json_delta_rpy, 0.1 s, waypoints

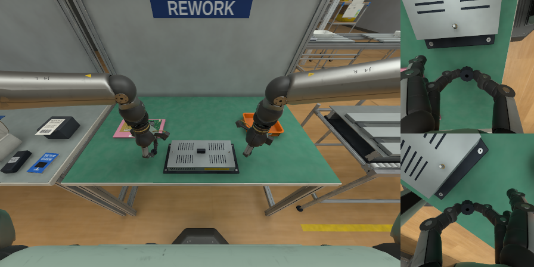R 471 -217 82, 0 0 -100, 76 -65 0, 17, tips 0 -18 144, 23 78 145, 0 17 146, -23 78 145. L 473 210 82, 0 -2 -100, -99 15 -1, 17, tips 0 18 144, 23 -80 145, 0 -17 146, -23 -84 143. Base. Head 0 48. Camera 133 0 581, 67 0 -75, 0 -100 0

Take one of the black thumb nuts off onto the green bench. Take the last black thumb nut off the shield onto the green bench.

{"right": {"position": {"x": -3.4, "y": -19.1, "z": -28.6}, "rotation": {"roll": -0.3, "pitch": 0.1, "yaw": -0.5}, "grip": 0.02, "thumb": {"thumb_x": 0.0, "thumb_y": 34.0, "thumb_z": -19.3}, "index": {"index_x": 0.0, "index_y": -0.1, "index_z": 0.1}, "middle": {"middle_x": 0.0, "middle_y": -47.4, "middle_z": -35.5}, "ring": {"ring_x": 0.0, "ring_y": 0.1, "ring_z": -0.1}}, "left": {"position": {"x": -2.9, "y": 18.2, "z": -27.7}, "rotation": {"roll": 0.2, "pitch": 0.2, "yaw": 2.5}, "grip": 0.02, "thumb": {"thumb_x": 0.0, "thumb_y": -32.0, "thumb_z": -18.7}, "index": {"index_x": 0.0, "index_y": 0.4, "index_z": 0.2}, "middle": {"middle_x": 0.0, "middle_y": 48.3, "middle_z": -35.2}, "ring": {"ring_x": 0.0, "ring_y": -4.3, "ring_z": -3.0}}, "base": {"forward": -0.1, "left": -0.8, "turn_left": 0.0}}
